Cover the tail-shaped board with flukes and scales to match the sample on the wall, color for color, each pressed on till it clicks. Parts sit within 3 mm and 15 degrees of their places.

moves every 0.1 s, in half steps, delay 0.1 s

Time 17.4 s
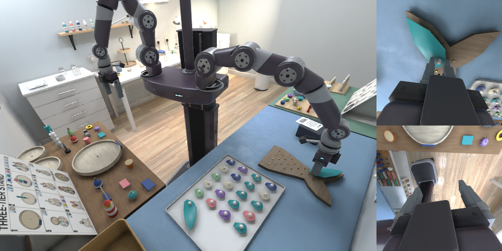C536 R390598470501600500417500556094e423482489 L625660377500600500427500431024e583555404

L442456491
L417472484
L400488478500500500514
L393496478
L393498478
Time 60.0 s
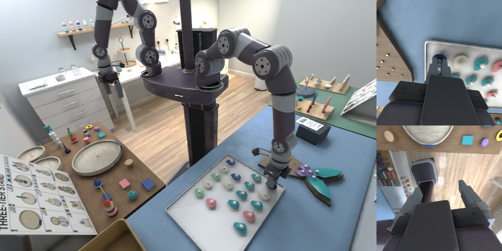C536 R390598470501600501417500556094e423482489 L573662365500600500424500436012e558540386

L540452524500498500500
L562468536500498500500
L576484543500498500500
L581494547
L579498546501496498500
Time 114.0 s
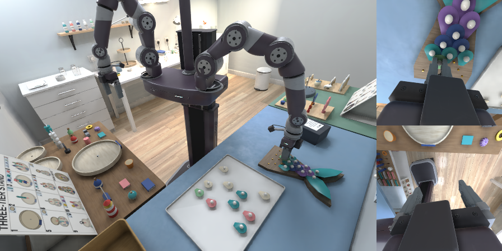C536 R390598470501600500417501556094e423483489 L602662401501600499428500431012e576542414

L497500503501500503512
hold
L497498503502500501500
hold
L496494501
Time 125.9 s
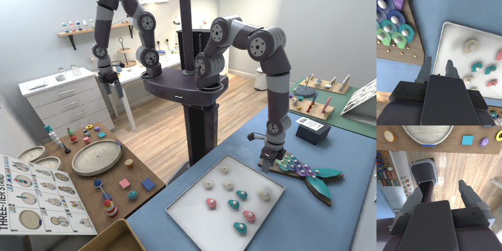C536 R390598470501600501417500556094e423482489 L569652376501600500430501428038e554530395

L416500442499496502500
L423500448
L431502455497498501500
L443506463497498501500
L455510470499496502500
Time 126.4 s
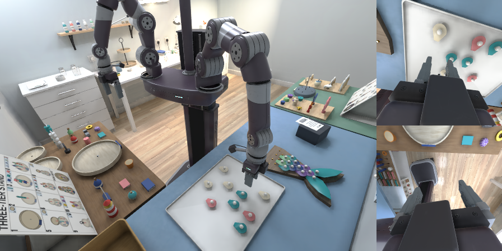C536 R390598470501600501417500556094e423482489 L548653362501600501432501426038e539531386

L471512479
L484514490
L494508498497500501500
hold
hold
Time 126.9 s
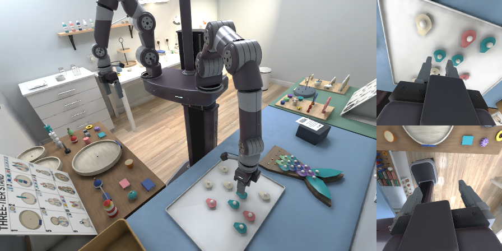C536 R390598470501600501417501556094e423483489 L541656357500600500434500425038e534535382

L499498502
hold
hold
L497518503
L497536503
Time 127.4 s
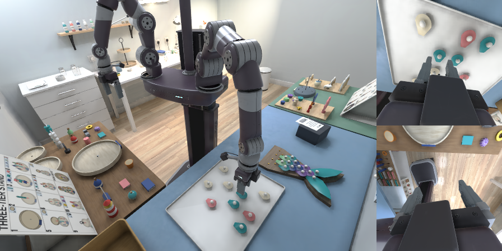C536 R390598470501600501417501556094e423483489 L541657357500600500434500425038e534535382

L497538501
L499530502
L499516502
hold
hold
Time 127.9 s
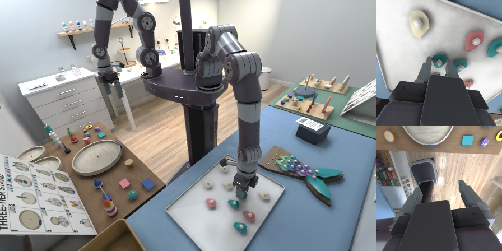C536 R390598470501600501417501556094e423483489 L541665357500600500434500425038e534542380

L499496504500502500462
L499498502
L499498502500500500500
hold
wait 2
L502488501
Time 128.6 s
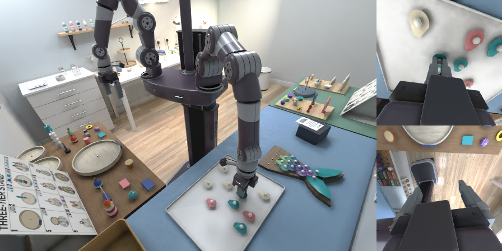C536 R390598470501600501417501556094e423483489 L541664358500600500433500425012e534542380

L502470501
L508456509
L524448523500502500500
L544454538
L562472553
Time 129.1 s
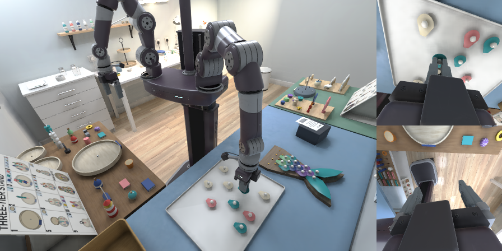C536 R390598470501600501417500556094e423483489 L543656359500600499433499426012e536534383

L573488563503502499500
L578496567
L578500567501502498500
L578500567501502498500
L576498568501504498500
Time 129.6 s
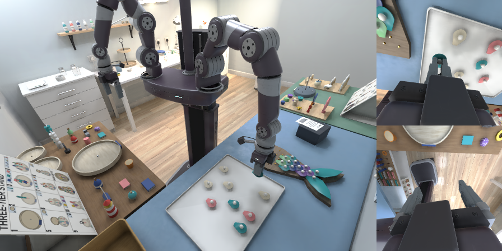C536 R390598470501600500417501556094e423483489 L562653375499600499432499427012e550529394

L576498568
L576500568
L577500567503502499500
L575500564
L570498560501502498500
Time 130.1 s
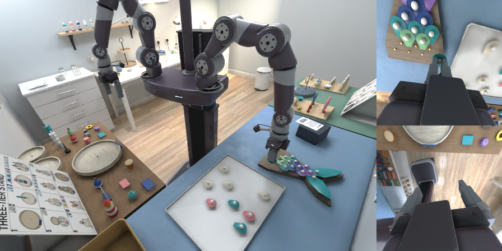C536 R390598470501600500417501556094e423483489 L583653393499600499430499429012e565530407

L561500555501502498500
L553502548503502499500
L541504540503502499500
L534504531501502498500
L523506520501502498500
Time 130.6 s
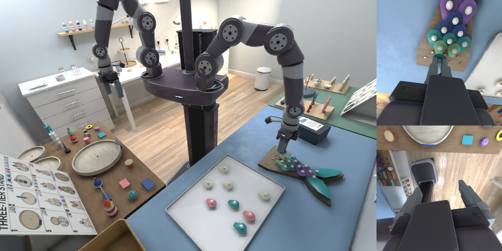C536 R390598470501600500417501556094e423483489 L599653406499600500428499430012e574532417

L513506511
L504504506
hold
hold
hold
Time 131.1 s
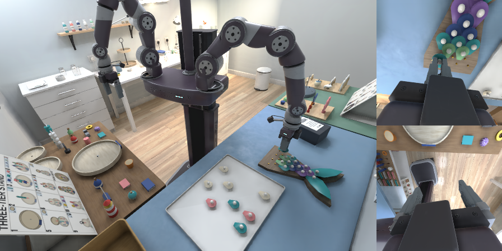C536 R390598470501600500417500556094e423483489 L602655409500600500428500431012e576534420

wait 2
L496508501500502500500
L494520500
L496524501
L497520501
L498516499
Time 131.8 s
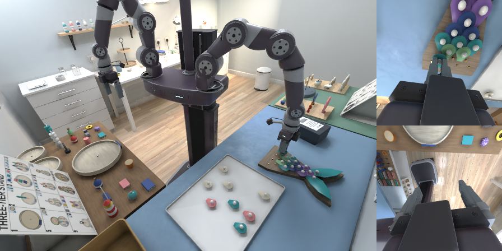C536 R390598470501600500417501556094e423483489 L602658409500600500427500432012e577537419

L498514499
L497516501
L497516501
L497520501
L497524501
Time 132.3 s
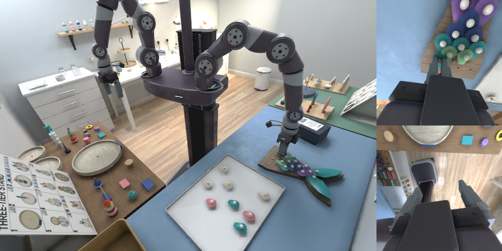C536 R390598470501600500417501556094e423482489 L602661409500600499427500432012e578540419

hold
hold
hold
L497508501
L497500501502500501512
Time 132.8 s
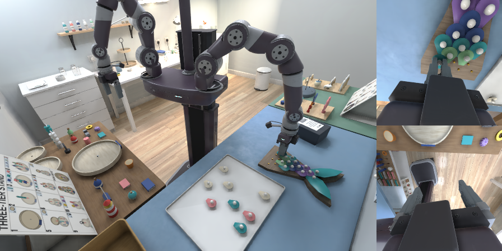C536 R390598471501600500417501556094e423483489 L602662409501600499427500432012e578541419

hold
hold
L497498501
L497494501
L497478501
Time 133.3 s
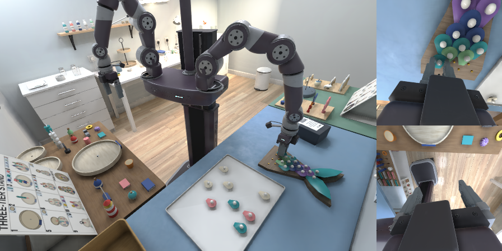C536 R390598470501600500417501556094e423483489 L602662409500600500427500432024e578541418

L494460498
L475456481500498500500
L454460461500498500514
L435474444499498502500
L422490433499498502500
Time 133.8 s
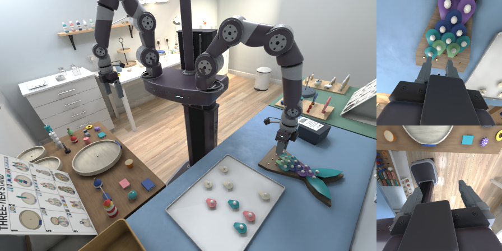C536 R390598470501600500417500556094e423483489 L595653403501600500428501431038e573532416

L418498430
L417498429499498502500
L416498431499496502500
L416500431
L415500428497498501500
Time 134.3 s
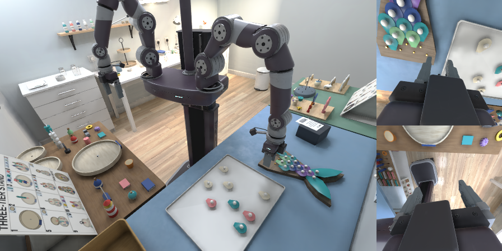C536 R390598470501600501417500556094e423482489 L573652384501600501430501429038e560529401

L415500428497498501500
L416500431499496502500
L416500431
L417498429497498501500
L417498429497498501500
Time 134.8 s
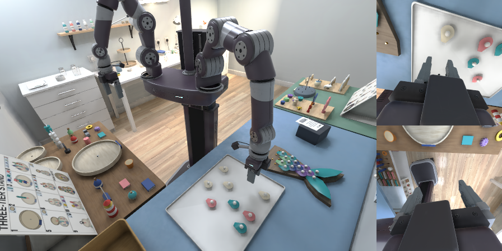C536 R390598470501600501417500556094e423483489 L551653365501600501432501427038e543530388

L422500437499498504500
L430502444499498504500
L444506455
L455510464497498501500
L472514476
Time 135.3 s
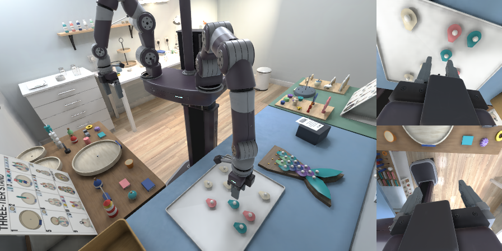C536 R390598470501600501417500556094e423483489 L533654350500600501433501426038e529533380

L485514488499498502500
hold
hold
L499498502
hold
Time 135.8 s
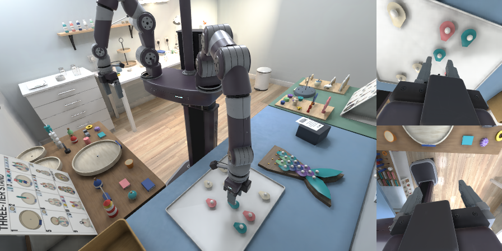C536 R390598470501600501417501556094e423483489 L530656347500600500434500425038e526537378

hold
hold
L501518503
L501536503498502499500
L500538500
L500528500
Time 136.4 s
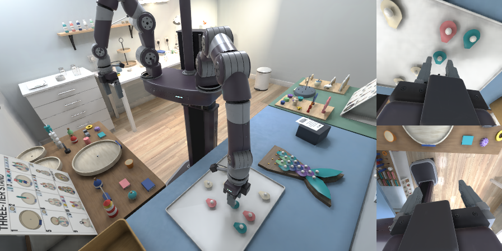C536 R390598470501600500417501556094e423483489 L530661347500600500433500425038e526540377

L499514502500500500500
hold
L499498502
L501498503500500500462
hold
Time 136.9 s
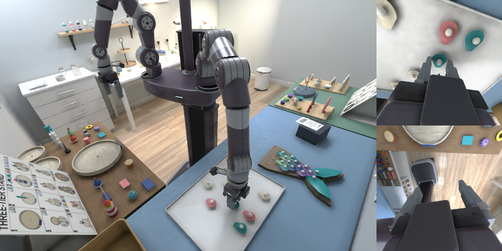C536 R390598470501600501417501556094e423483489 L530665347500600500433500425038e526544376

L499498502
hold
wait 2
L499488502
L499470502
L509454510
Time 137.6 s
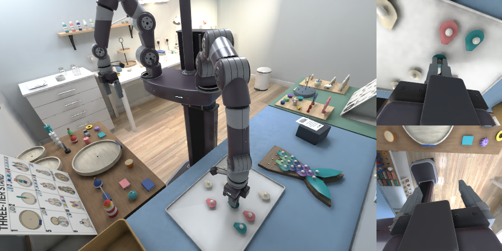C536 R390598470501600501417501556094e423483489 L530664347500600500433500425012e526543376

L527446526500502500500
L549454542
L567474557500502500500
L578490567501502498500
L582496570503502499500
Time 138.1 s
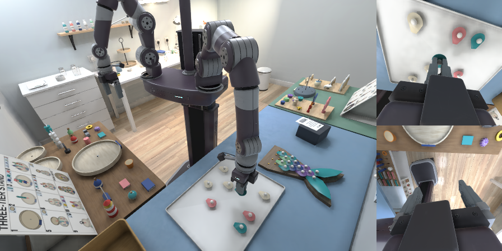C536 R390598470501600501417501556094e423483489 L540653355499600499432499426012e533532382

L582498570503502499500
L582498570501502498500
L581500572501502498500
L580500570501502498500
L582498570501502498500
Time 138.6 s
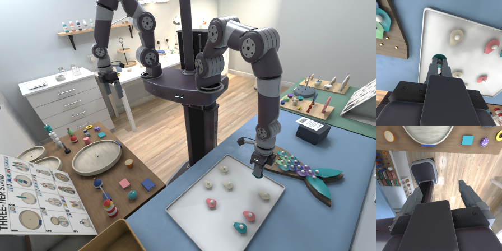C536 R390598470501600500417501556094e423483489 L561653374499600499431499428012e550529392

L581498572503502499500
L578500569503502497500
L573500563501504496500
L565500556
L557502549503502499500
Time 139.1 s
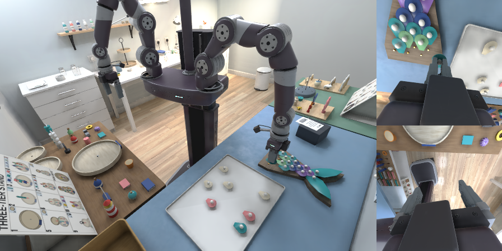C536 R390598470501600500417501556094e423483489 L582653391500600499429499430012e565529405

L545504541503502499500
L533504533
L524504523501502498500
L514506513
L506506506
